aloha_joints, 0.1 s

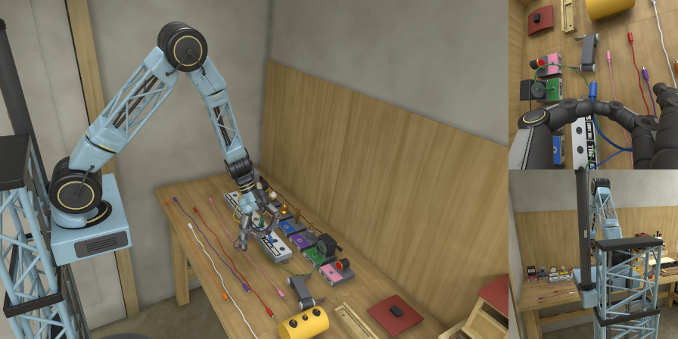R joints 5 36 6 125 -85 33 -90, 645 -134 168, 23 -49 -84, -94 11 -32, 0, tips 0 -12 158, 30 103 172, 0 7 161, -30 103 172. Torso joints 663. Base. Camera 112 -981 973, 42 77 -47, 89 -46 5
[0.088, 0.630, 0.105, 2.180, -1.491, 0.570, -1.564, 0.00, 0.000, -0.012, 0.158, 0.030, 0.103, 0.172, 0.000, 0.007, 0.161, -0.030, 0.103, 0.172, 0.663, 0.000, 0.000, 0.000]

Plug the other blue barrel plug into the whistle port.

[0.119, 0.608, 0.129, 2.164, -1.453, 0.481, -1.473, 0.00, 0.000, 0.006, 0.146, 0.030, 0.103, 0.172, 0.000, -0.020, 0.140, -0.030, 0.103, 0.172, 0.663, 0.000, 0.000, 0.000]
